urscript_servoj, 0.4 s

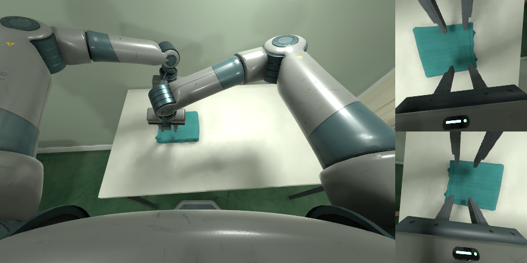R joints 87 2 -103 112 -116 78 111, 487 129 90, 27 13 -96, 6 -99 -12, 44. L joints 94 24 -110 92 95 -79 -110, 607 136 89, -10 11 -99, -6 99 12, 44. Torso joints 725. Base. Head 0 57. Camera 126 1 636, 54 0 -84, 0 -100 0
servoj([1.5112, 0.0424, -1.7988, 1.9489, -2.0232, 1.3611, 1.9442]) # right
rq_move(168) # right
servoj([1.6339, 0.4224, -1.9230, 1.6136, 1.6600, -1.3859, -1.9155]) # left
rq_move(167) # left
set_torso([0.725])
set_base([0.000, 0.000, 0.0000])
set_head([0.0001, 1.0007])

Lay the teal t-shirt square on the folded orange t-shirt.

servoj([1.5071, 0.1737, -1.7960, 2.0283, -2.0097, 1.3293, 1.8963]) # right
servoj([1.6095, 0.3000, -1.8994, 1.4821, 1.7359, -1.4370, -1.9333]) # left
rq_move(175) # left
set_torso([0.726])
set_base([0.000, 0.000, -0.0001])
